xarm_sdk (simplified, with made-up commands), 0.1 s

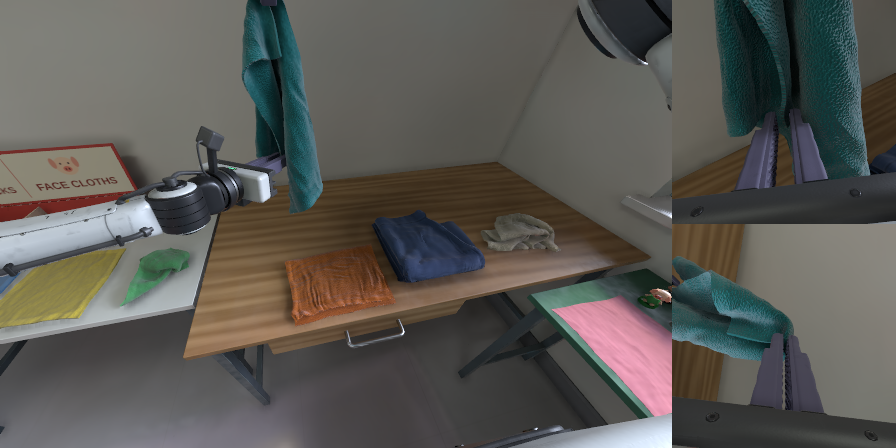R 647 -17 1407, 81 11 -58, 57 7 82, 4. L 654 9 1134, 84 -52 -17, -53 -85 0, 14. Base. Head -12 42. Camera 152 -17 1371, 73 -15 -67, -21 -98 0
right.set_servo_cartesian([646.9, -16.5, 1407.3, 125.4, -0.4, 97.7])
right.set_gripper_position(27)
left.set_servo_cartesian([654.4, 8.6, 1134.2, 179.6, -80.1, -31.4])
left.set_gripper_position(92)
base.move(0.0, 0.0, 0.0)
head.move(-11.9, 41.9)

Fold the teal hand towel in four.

right.set_servo_cartesian([646.7, -16.5, 1407.5, 125.4, -0.2, 97.8])
right.set_gripper_position(8)
left.set_servo_cartesian([655.3, 8.4, 1136.2, 179.8, -80.2, -31.6])
base.move(0.1, 0.0, 0.0)
head.move(-11.8, 41.9)
